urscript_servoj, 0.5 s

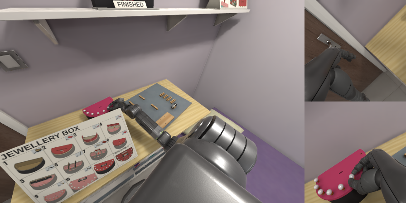R joints 13 13 -2 94 22 -34 66, 600 -217 95, 62 67 -41, 74 -67 1, 2, tips 16 35 124, 16 59 125, 7 44 68, -10 41 61, -21 40 55. L joints 86 40 -57 45 82 -74 -27, 658 378 280, -1 0 -100, -89 45 1, 96, tips 15 13 123, 23 -104 125, 6 -106 126, -10 -40 66, -21 -39 59. Torso joints 313. Base. Head -47 43. Camera 62 -60 628, 47 -54 -70, -73 -68 2
servoj([0.2247, 0.2215, -0.0378, 1.6388, 0.3778, -0.5878, 1.1469]) # right
rq_move(251) # right
set_thumb([0.016, 0.035, 0.124]) # right
set_index([0.016, 0.059, 0.125]) # right
set_middle([0.007, 0.044, 0.068]) # right
set_ring([-0.010, 0.041, 0.061]) # right
set_little([-0.021, 0.040, 0.055]) # right
servoj([1.5012, 0.6927, -0.9990, 0.7799, 1.4266, -1.2953, -0.4670]) # left
rq_move(0) # left
set_thumb([0.015, 0.013, 0.123]) # left
set_index([0.023, -0.104, 0.125]) # left
set_middle([0.006, -0.106, 0.126]) # left
set_ring([-0.010, -0.040, 0.066]) # left
set_little([-0.021, -0.039, 0.059]) # left
set_torso([0.313])
set_base([0.000, 0.000, 0.0000])
set_head([-0.8257, 0.7550])

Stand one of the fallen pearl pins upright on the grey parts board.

servoj([0.2253, 0.2181, -0.0380, 1.6393, 0.3746, -0.5878, 1.1473]) # right
rq_move(255) # right
set_thumb([0.016, 0.039, 0.123]) # right
set_index([0.017, 0.056, 0.124]) # right
set_ring([-0.010, 0.041, 0.062]) # right
servoj([1.5011, 0.6932, -0.9990, 0.7808, 1.4267, -1.2954, -0.4666]) # left
set_index([0.023, -0.105, 0.125]) # left
set_base([0.000, 0.000, -0.0004])
